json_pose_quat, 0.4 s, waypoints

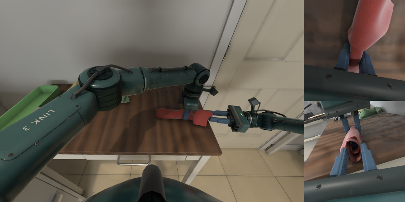R 456 -261 884, 18 98 -6, 98 -18 -1, 27. L 476 -152 870, 2 1 -100, -99 17 -2, 19. Base. Head 0 42. Camera 113 0 1280, 74 0 -67, 0 -100 0
{"right": {"position": [0.456, -0.261, 0.884], "rotation": [0.442, -0.559, -0.464, -0.526], "gripper": 0.027}, "left": {"position": [0.476, -0.152, 0.870], "rotation": [0.008, -0.644, 0.765, -0.003], "gripper": 0.019}, "base": [0.000, 0.000, 0.000], "head": [0.000, 0.732]}

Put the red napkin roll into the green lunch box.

{"right": {"position": [0.448, -0.305, 0.890], "rotation": [0.442, -0.559, -0.465, -0.525]}, "left": {"rotation": [0.008, -0.645, 0.764, -0.004], "gripper": 0.013}}
